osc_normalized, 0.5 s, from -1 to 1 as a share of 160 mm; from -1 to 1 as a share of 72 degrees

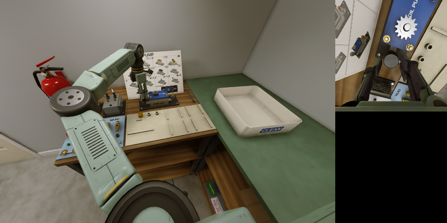R 841 -33 97, 0 0 -100, -96 -28 0, 46. Camera 234 -23 512, 68 -20 -70, -28 -96 0

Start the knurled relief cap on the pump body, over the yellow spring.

[-0.276, 0.094, 0.080, 0.001, -0.003, 0.497, 0.24]
